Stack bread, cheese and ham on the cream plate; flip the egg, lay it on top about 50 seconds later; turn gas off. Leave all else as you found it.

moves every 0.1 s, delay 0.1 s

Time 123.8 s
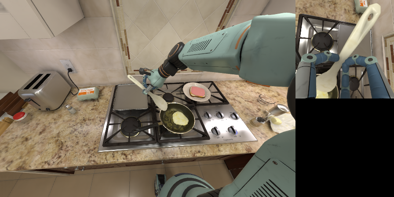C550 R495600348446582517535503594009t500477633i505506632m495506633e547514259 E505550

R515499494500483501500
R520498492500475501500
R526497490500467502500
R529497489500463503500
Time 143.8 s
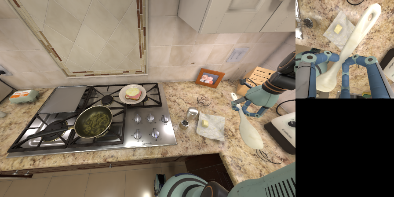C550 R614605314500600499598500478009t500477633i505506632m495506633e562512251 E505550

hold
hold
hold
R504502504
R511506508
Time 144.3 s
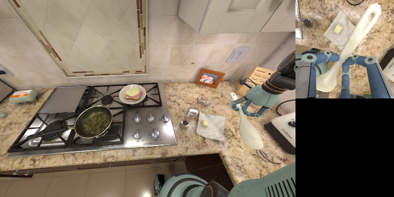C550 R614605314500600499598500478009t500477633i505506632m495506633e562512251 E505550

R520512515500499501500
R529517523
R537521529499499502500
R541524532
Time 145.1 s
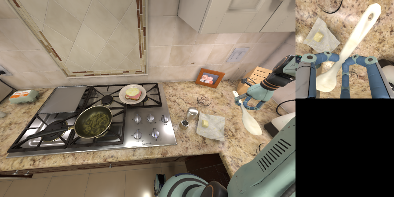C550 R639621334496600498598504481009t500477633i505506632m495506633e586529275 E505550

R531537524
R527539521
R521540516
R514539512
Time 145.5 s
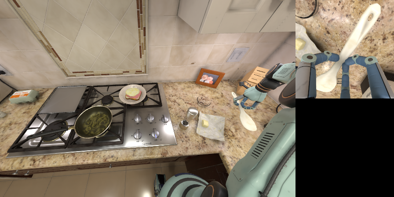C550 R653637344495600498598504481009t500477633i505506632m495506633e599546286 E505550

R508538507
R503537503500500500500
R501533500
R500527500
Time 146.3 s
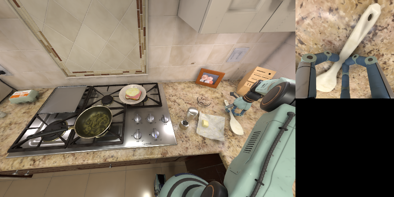C550 R657663348495600498598504481009t500477633i505506632m495506633e606562293 E505550

hold
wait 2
Rt500518489i483487481m518487480
Rt500509495i497495492m504495492
Rt500498500i514505499m487505499
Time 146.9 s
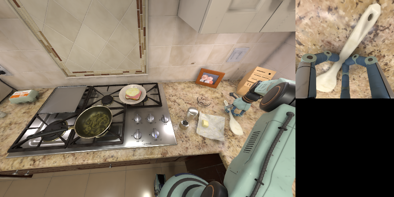C550 R657664348495600498598504481009t500477633i505506632m495506633e606562293 E505550

Rt500494500i520508500m480508500
Rt500493500i520508502m480508502
Rt500494501i514506502m486506501
Rt500498500i505502501m495503500
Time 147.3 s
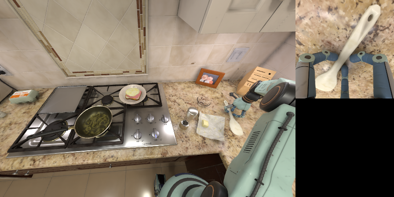C550 R657664348495600498598504481035t500472633i521513632m479512632e606562293 E505550

Ri501500500m499500500
hold
Rt500501500m501499500
Rm501500500
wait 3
R500498500t500496501i503502501m497502501
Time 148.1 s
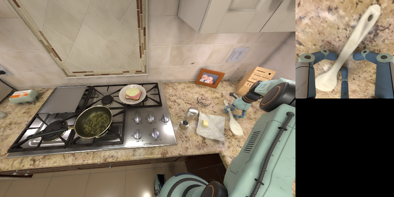C550 R657664348495600498598504481042t500471633i526515632m475515632e606562293 E505550

R500495500
R500487499
R500478499
R499466500
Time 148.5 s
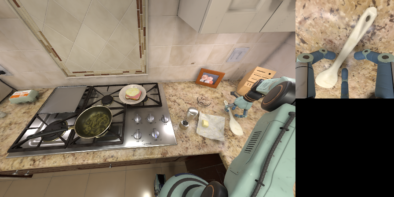C550 R657660348495600498598504481049t500467634i528517633m472516633e605560293 E505550

R498457500
R493454498500497499500
R486454496501493498500
R471459492502487495500
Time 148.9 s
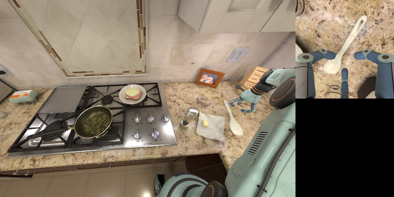C550 R655642347497600499599503484049t500467634i529517633m472516633e601552289 E505550

R457467487503481493500
R447472483504477493500
R444476482505475493500
R444477482505473493500
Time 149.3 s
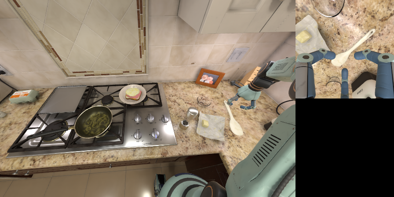C550 R636628342506600505599493513049t500467634i529517633m472516633e585531279 E505550

R445478482504472494500
R447480483503471495500
R449482484502470495500
R452483485500469494500
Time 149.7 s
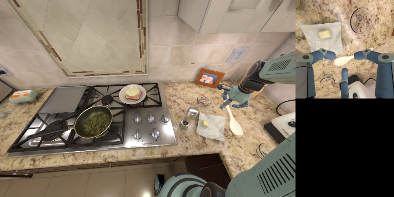C550 R613618335512598516583481553049t500467634i529517633m472516633e567516262 E505550

R453484486499467494500
R455485487498466493500
R456486487499465492500
R456486487500464492500
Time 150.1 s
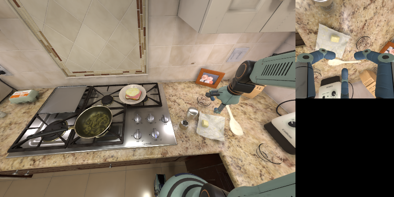C550 R592611329514597521544474586049t500467634i529517633m472516633e555511246 E505550

R457486486500464492500
R457487486501464492500
R457487487503464493500
R458488487503464494500
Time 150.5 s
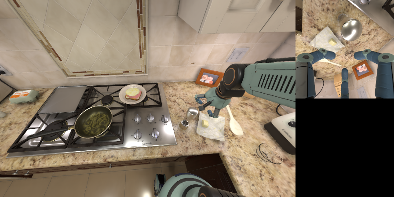C550 R573605323513594531490470595049t500467634i529517633m472516633e550509229 E505550

R458490487502464495500
R459493488501464496500
R460495489499464496500
R461498490498466496500
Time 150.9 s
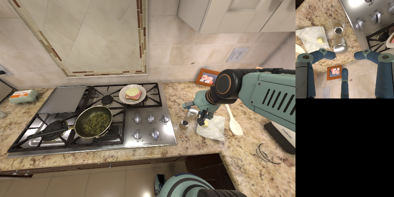C550 R555601318503592538440471575049t500467634i529517633m472516633e551510214 E505550

R461500490497466495500
R462502490496466494500
R464505490495468494500
R465509491495471494500
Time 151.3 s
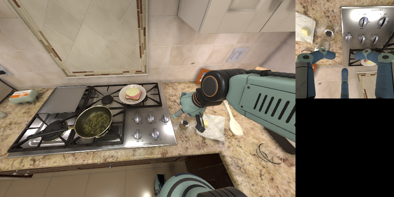C550 R538602313494594532409482536049t500467634i529517633m472516633e555511212 E505550

R468514492495475494500
R471521493494479494500
R475527493494484495500
R478533494493489496500
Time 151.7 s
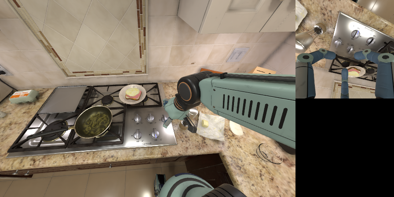C550 R524609309494597522400493503049t500467634i529517633m472516633e558510221 E505550

R481538495493493497500
R483544496492496497500
R485545497492499497500
R487542498492500498500
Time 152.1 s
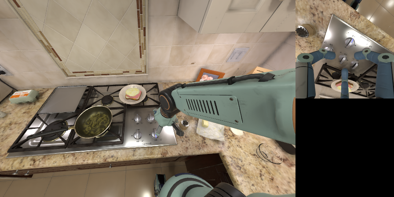C550 R516627307498599510400498494049t500467634i529517633m472516633e551510238 E505550

R489535498493500498500
R493525498495500499500
R496516498497500500500
R498507499
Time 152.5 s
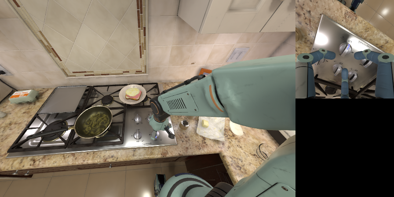C550 R512641305500600501400500494049t500467634i529517633m472516633e543513254 E505550

hold
R500500500
hold
R500502500t500505499i495497499m504497499
R499513502500502500500
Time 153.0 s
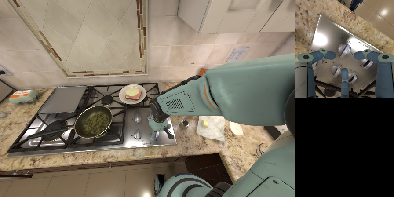C550 R512642305500600500400500494049t500467634i528517633m472516633e542514256 E505550

R498525503500503499500
R498527503i496497500m504498500
R498524502500502500500i497498500
R500520500t500504499i498499499m502499499
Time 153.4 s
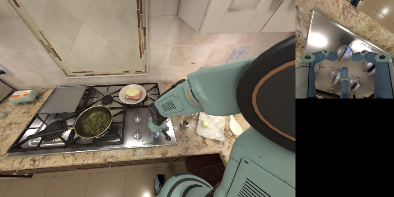C550 R511652306501600500400501497038t500472633i523513633m477513633e538517263 E505550

R500517500t500508497i494497496m506497496
R500510500t500503499i496498498m503498499
Rt500505498i490495497m509495498
R502506499t500508495i484492493m515492494
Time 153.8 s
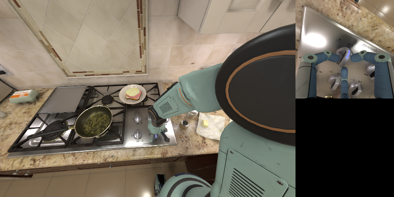C550 R510656307500600500400500498031t500477631i521511629m479511628e535519268 E505550

Rt500510494i482491491m517491492
Rt500500503i502502506m498502507
Rt500498506i504503510m495503510
Rt500498506i505503510m495503511
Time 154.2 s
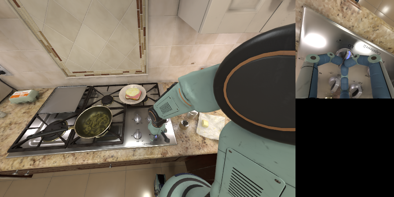C550 R511657307500600500400500498006t500484629i508504623m492504623e535520269 E505550

Rt500503502i503502508m496502509
Rt500505500i502501507m497501507
Rt500506500i502501506m498501507
Rt500505500i501501506
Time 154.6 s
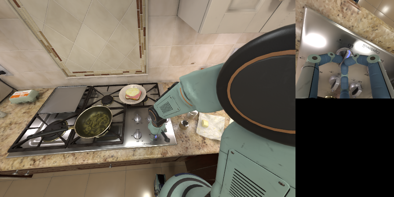C550 R510656307500600500400500498004t500486633i507504627m492504627e535519268 E505550

Rt500501500i501501505m499501506
Rt500499499i500501505m499501505
Rm500501505
Ri504503504
Rt500504498i501502502m498502503
Rt500507496i497499499m502500500
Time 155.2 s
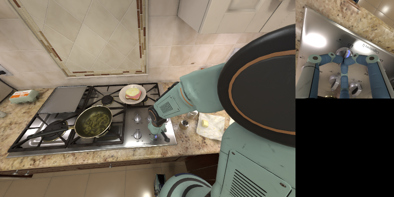C550 R510656307500600500400500498003t500486633i507503628m494503628e535519268 E505550

Rt500510494i492496496m506497497
Rt500509494
Ri492496497
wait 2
R500506501500520499500
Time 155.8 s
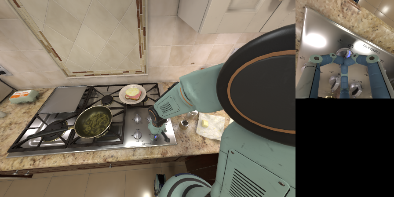C550 R511656307500600500400500498001t500489631i507503627m494503626e535519268 E505550

R500506501500540499500
R500506502500548500500
R500506502500550500500
R500506503500550499500
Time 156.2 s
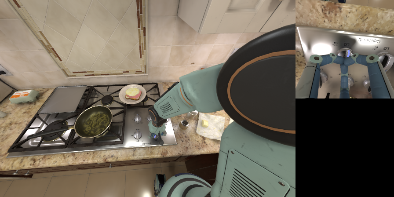C550 R511656307500600500410500543000t500489631i507502627m494502626e535519268 E505550

R501506503500550499500
R501507503500550499500
R501507503500551500500
R501507504500549500500
